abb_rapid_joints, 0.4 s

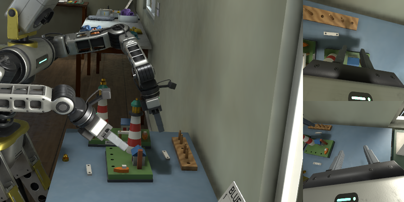R joints 60 94 -61 111 -68 42 -27, 460 -362 254, 62 44 -65, 58 -82 0, 60. L joints 105 13 -115 83 -92 67 81, 542 44 169, 32 6 -94, 17 -98 0, 41. Torso joints 391. Base. Camera 680 -1564 728, -10 96 -28, 99 13 6
T_ROB_R: MoveAbsJ [59.8,94.5,-60.7,111.3,-67.8,41.8,-27.2], vmax, fine, tool0;
T_ROB_R: g_MoveTo 59.9;
T_ROB_L: MoveAbsJ [105.1,12.8,-115.0,82.9,-91.9,67.0,81.1], vmax, fine, tool0;
T_ROB_L: g_MoveTo 40.5;
Set_torso [391.0];
Set_base [0.0,0.0,0.0];

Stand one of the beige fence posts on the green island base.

T_ROB_L: MoveAbsJ [101.0,20.8,-116.6,76.5,-93.9,61.6,67.8], vmax, fine, tool0;
Set_base [0.0,0.1,0.0];
